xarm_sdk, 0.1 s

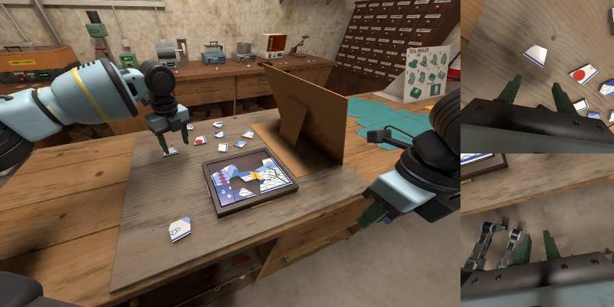R 414 -230 103, 0 0 -100, 50 -87 0, 25. L 597 263 73, 1 1 -100, 81 -59 0, 62. Base. Head 10 41. Camera 229 15 391, 74 13 -66, 17 -99 0
right.set_servo_cartesian([414.5, -229.5, 102.8, 179.9, 0.2, 29.9])
right.set_gripper_position(197)
left.set_servo_cartesian([597.0, 262.5, 73.1, -179.9, -0.8, 54.0])
left.set_gripper_position(483)
base.move(0.0, 0.0, 0.0)
head.move(9.9, 41.3)

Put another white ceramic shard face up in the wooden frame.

right.set_servo_cartesian([414.6, -229.4, 103.3, 179.8, 0.2, 29.9])
left.set_servo_cartesian([607.0, 299.7, 64.9, -179.8, -1.1, 56.5])
base.move(0.2, -0.1, 0.0)
